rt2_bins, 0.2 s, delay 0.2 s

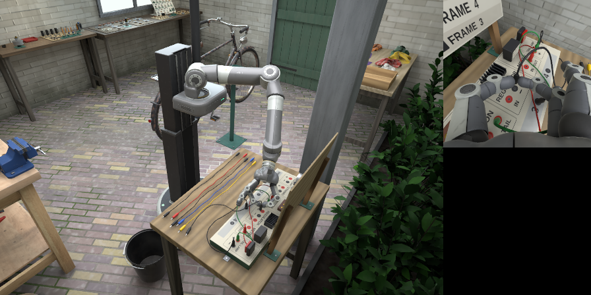R 655 -357 96, 24 -80 -54, -94 -34 9, 4, tips 0 -16 158, 30 95 176, 0 11 161, -30 95 176. Base. Camera 973 -1177 1039, -43 68 -59, 84 54 1

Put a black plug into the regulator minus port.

0 128 128 128 128 128 128 255 128 129 127 128 128 128 128 128 128 128 128 128 128 128 128
